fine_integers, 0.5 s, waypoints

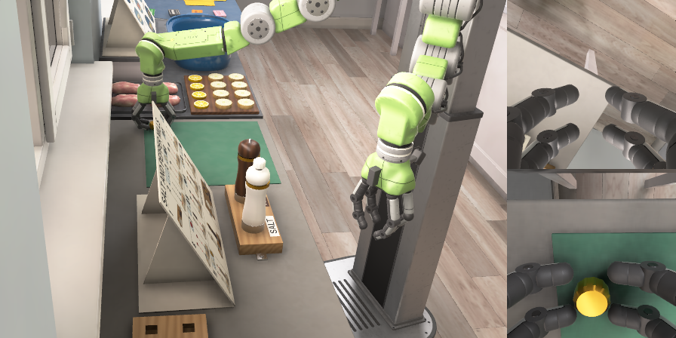R 585 -386 7, -1 0 -100, -98 19 1, 24, tips 18 -20 131, 18 20 130, -18 20 130, -18 -20 131. L 384 501 229, -1 0 -100, -26 97 0, 21, tips 18 18 147, 18 -18 147, -18 -18 146, -18 18 147. Base. Camera 994 1253 887, -36 -78 -51, -92 37 8
58531,-38630,656,19957,-24192,-105,2371,1841,-2016,13080,1842,1954,13041,-1842,2024,13024,-1842,-2001,13050,38439,50103,22935,4139,-31094,-36,2085,1834,1846,14662,1842,-1839,14690,-1842,-1792,14639,-1842,1805,14662,0,0,0

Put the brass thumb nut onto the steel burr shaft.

58594,-38628,406,19968,-24233,-25,1560,1841,-1529,13066,1842,1255,13098,-1842,1322,13080,-1842,-1304,13107,38382,50128,22943,4139,-31093,-27,2117,1833,1831,14658,1842,-1877,14617,-1842,-1731,14638,-1842,1786,14658,10,-5,0
